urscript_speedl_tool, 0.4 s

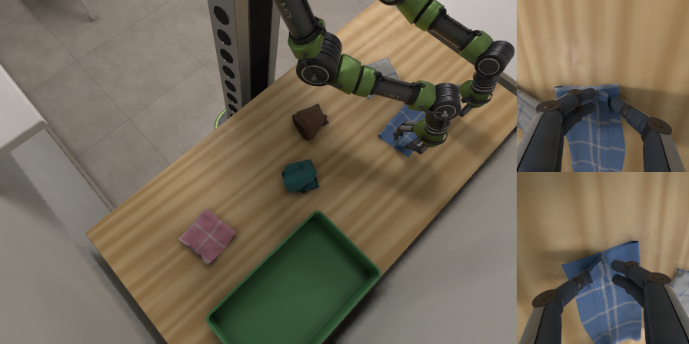R 485 942 442, -20 95 23, -62 -30 72, 24, tips 0 -22 145, 12 20 147, -12 20 146. L 651 943 579, -18 95 24, 57 30 -76, 21, tips 0 20 146, 12 -18 146, -12 -18 146. Base. Camera 1750, 1 94 33, 100 -1 0

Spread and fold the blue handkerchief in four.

speedl(in_tool([0.000, -0.017, 0.001, 0.48, 0.00, 0.00]), a=5) # right
rq_move(206) # right
set_thumb([0.000, 0.000, 0.000]) # right
set_index([0.000, -0.003, 0.000]) # right
set_middle([0.000, -0.003, -0.001]) # right
speedl(in_tool([-0.001, 0.016, 0.001, -0.49, 0.00, 0.00]), a=5) # left
rq_move(206) # left
set_thumb([0.000, 0.000, 0.000]) # left
set_index([0.000, 0.000, 0.000]) # left
set_middle([0.000, 0.000, 0.000]) # left
set_base([0.000, 0.000, 0.000])
